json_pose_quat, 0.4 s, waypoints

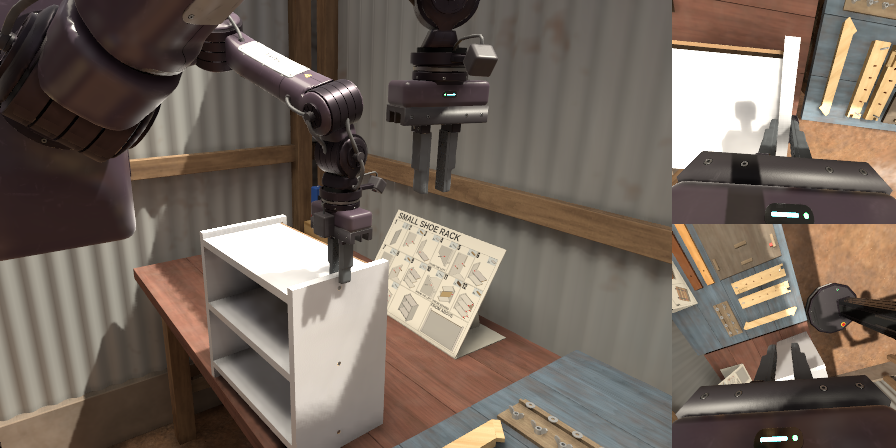R 448 -270 570, 0 1 -100, -97 25 0, 20. L 467 -51 363, 0 0 -100, 4 -100 0, 16. Base. Camera 5 -695 711, 55 78 -31, 82 -57 1
{"right": {"position": [0.448, -0.270, 0.570], "rotation": [0.003, -0.611, 0.791, 0.003], "gripper": 0.020}, "left": {"position": [0.467, -0.051, 0.363], "rotation": [0.001, 1.000, 0.019, 0.000], "gripper": 0.016}, "base": [0.000, 0.000, 0.000]}

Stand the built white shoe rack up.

{"right": {"position": [0.447, -0.269, 0.570], "rotation": [0.002, -0.611, 0.791, 0.002]}, "left": {"position": [0.466, -0.052, 0.364], "rotation": [0.001, 1.000, 0.019, 0.002], "gripper": 0.000}}
